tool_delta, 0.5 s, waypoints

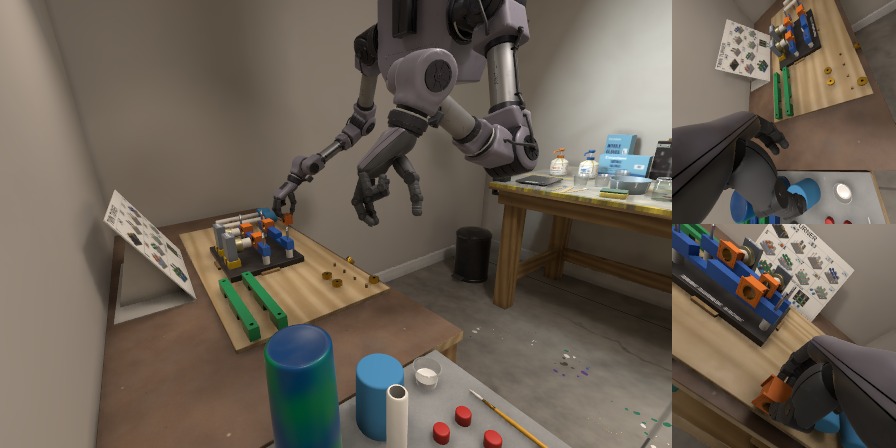R -232 393 1313, 0 100 1, -84 1 -54, 26, tips 15 26 124, 22 67 126, 5 67 125, -11 40 61, -27 38 55. L 91 168 535, 17 93 -34, 87 -30 -40, 65, tips 15 -7 125, 24 -86 125, 5 -87 125, -11 -40 66, -27 -37 60. Base. Camera 466, -2 32 95, 100 5 0

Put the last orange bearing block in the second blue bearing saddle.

R491541415500500500485t503523493i499485496m500489496r500501496l500501497 L500500500499500500501t500500500i500500500m500499500r500500499l500500500 B500500500
